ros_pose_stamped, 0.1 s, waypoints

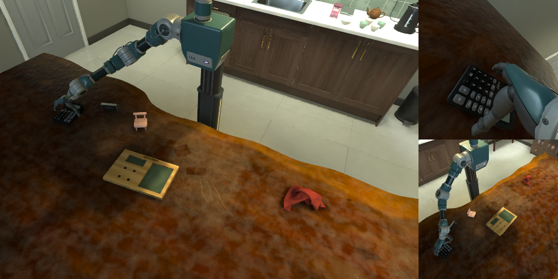R 393 -695 783, 7 -3 -100, 22 -97 5, 96, tips 15 -28 114, 21 122 115, 4 122 116, -12 122 112, -29 118 91. Base. Camera 1123 529 1840, -65 -27 -71, -45 89 7
pose: {position: {x: 0.3934, y: -0.6946, z: 0.7827}, orientation: {x: 0.993, y: 0.112, z: 0.035, w: 0.019}}
gripper: {position: 0.0960}
thumb: {thumb_x: 0.0149, thumb_y: -0.0277, thumb_z: 0.1143}
index: {index_x: 0.0207, index_y: 0.1215, index_z: 0.1145}
middle: {middle_x: 0.0041, middle_y: 0.1218, middle_z: 0.1155}
ring: {ring_x: -0.0123, ring_y: 0.1221, ring_z: 0.1119}
little: {little_x: -0.0288, little_y: 0.1182, little_z: 0.0910}
base: {forward: 0.0000, left: 0.0000, turn_left: 0.000}

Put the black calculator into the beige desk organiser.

pose: {position: {x: 0.3937, y: -0.6945, z: 0.7744}, orientation: {x: 0.992, y: 0.117, z: 0.034, w: 0.018}}
thumb: {thumb_x: 0.0149, thumb_y: -0.0280, thumb_z: 0.1141}
index: {index_x: 0.0207, index_y: 0.1215, index_z: 0.1146}
middle: {middle_x: 0.0041, middle_y: 0.1218, middle_z: 0.1156}
ring: {ring_x: -0.0125, ring_y: 0.1232, ring_z: 0.1109}
little: {little_x: -0.0287, little_y: 0.1185, little_z: 0.0907}
base: {forward: 0.0005, left: 0.0000, turn_left: 0.000}
